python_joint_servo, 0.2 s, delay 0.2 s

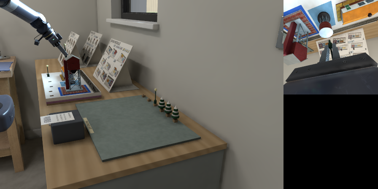R joints -50 25 90 -37 47 71, 458 318 214, 57 -1 -82, 0 100 -1, 13. Torso joints 512. Base. Camera 303 -1121 452, 39 86 -33, 91 -40 1
arm.servo_j([-0.867, 0.438, 1.573, -0.637, 0.826, 1.236])
arm.gripper.move(0.013)
torso.move(0.512)
base.move(0.000, 0.000, 0.000)

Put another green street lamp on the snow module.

arm.servo_j([-1.074, 0.555, 1.644, -0.783, 0.795, 1.599])
arm.gripper.move(0.009)
